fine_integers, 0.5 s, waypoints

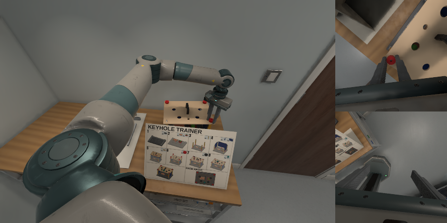R 467 -234 502, 0 0 -100, 0 -100 0, 128. L 665 289 186, 0 0 -100, -3 100 0, 26. Base. Head 47 41. Camera 114 62 722, 51 56 -66, 74 -68 0
46694,-23390,50174,-31384,7,26,12800,66492,28869,18563,467,-31367,18,2623,0,0,0,8278,7155

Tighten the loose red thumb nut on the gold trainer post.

46668,-23431,50177,-31386,7,5,12800,66554,28786,18654,-5851,-30825,33,3623,-1,4,-3,8276,7154
